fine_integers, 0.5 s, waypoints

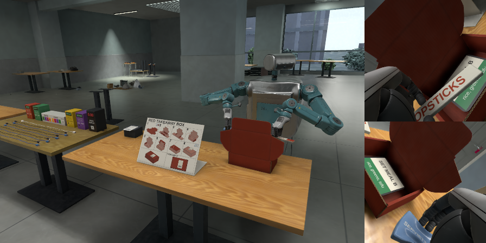R 454 -194 918, -1 -1 -100, 94 34 -1, 34, tips 15 21 124, 21 70 125, 4 70 125. L 488 135 914, -1 0 -100, -98 22 1, 10, tips 16 -29 107, 18 -63 108, 6 -45 62. Base. Camera 1921 441 1451, -78 -55 -29, -56 82 -3
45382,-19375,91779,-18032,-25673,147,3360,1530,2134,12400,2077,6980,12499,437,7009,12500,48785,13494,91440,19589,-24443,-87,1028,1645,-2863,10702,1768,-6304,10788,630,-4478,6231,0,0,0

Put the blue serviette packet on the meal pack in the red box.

45376,-19375,91789,-18022,-25672,130,3190,1540,2245,12385,2076,6929,12486,433,6954,12481,54096,3810,90740,22153,-22348,86,0,1558,-3149,10508,1878,-5549,10410,630,-4480,6222,4,-16,0
